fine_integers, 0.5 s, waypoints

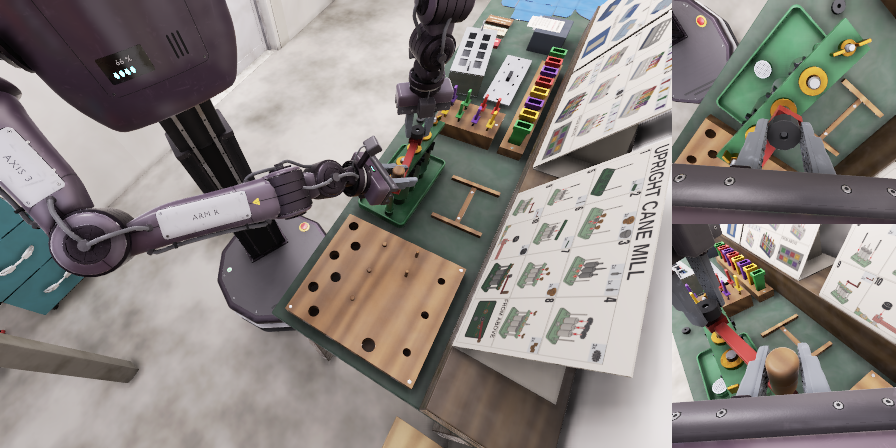R 357 341 205, 11 88 -47, 99 -13 0, 28. L 265 447 204, 0 1 -100, 49 87 0, 32. Base. Camera 680 18 766, -47 20 -86, 53 84 -9
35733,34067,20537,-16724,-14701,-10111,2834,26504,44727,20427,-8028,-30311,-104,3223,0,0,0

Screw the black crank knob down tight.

35717,34028,20552,-16762,-14742,-10103,2834,26482,44671,20528,-21774,-22600,-9,0,7,16,-4
